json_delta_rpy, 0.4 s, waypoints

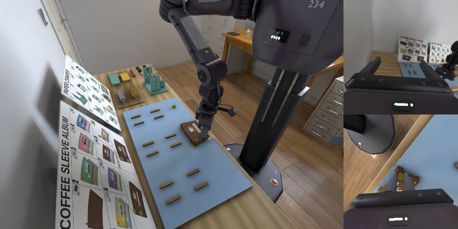R 387 -96 46, 0 0 -100, 88 48 0, 20. L 402 295 270, 86 -51 -7, -49 -86 14, 110. Base. Camera 803 205 571, -47 -60 -64, -77 64 -3

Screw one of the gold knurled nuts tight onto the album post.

{"right": {"position": {"x": -0.3, "y": -0.7, "z": 0.1}, "rotation": {"roll": -0.1, "pitch": 0.0, "yaw": -47.9}, "grip": 0.00}, "left": {"position": {"x": 0.1, "y": 0.0, "z": 0.0}, "rotation": {"roll": 0.1, "pitch": -0.1, "yaw": 0.0}}, "base": {"forward": -0.6, "left": 0.2, "turn_left": 0.0}}
